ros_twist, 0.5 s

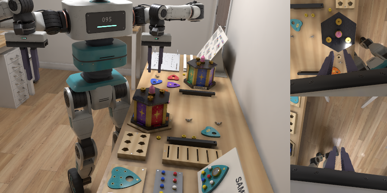R 350 -389 287, 0 0 -100, -48 -88 0, 16. L 391 128 241, 0 -1 -100, -50 -86 1, 34. Base. Camera 1330 -503 683, -75 47 -46, 51 86 4

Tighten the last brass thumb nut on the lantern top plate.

right_twist: {linear: {x: 0.000, y: 0.000, z: 0.000}, angular: {x: 0.00, y: 0.00, z: 0.00}}
right_gripper: {position: 0.016}
left_twist: {linear: {x: 0.000, y: 0.058, z: 0.043}, angular: {x: -0.01, y: -0.01, z: 0.18}}
left_gripper: {position: 0.034}
cmd_vel: {linear: {x: 0.000, y: 0.000}, angular: {z: 0.000}}
